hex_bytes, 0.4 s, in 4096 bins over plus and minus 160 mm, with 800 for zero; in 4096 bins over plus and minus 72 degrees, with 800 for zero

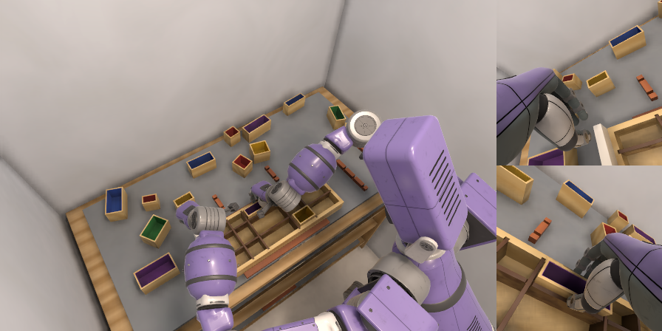R 41 1023 563, 0 100 -2, -51 2 86, 28, tips 14 28 125, 24 70 125, 3 72 124, -10 40 66. L -154 918 441, 1 100 0, 69 -1 -72, 14, tips 14 -28 124, 21 -56 125, 4 -57 126, -10 -40 66. Base. Camera 1104, 0 81 58, 100 0 0

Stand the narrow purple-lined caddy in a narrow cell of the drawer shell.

8017FA8038078008019707D26D082380789080F7FC88E80D800800800800800800800800800D9F800800800800800800800800800800800800800800800
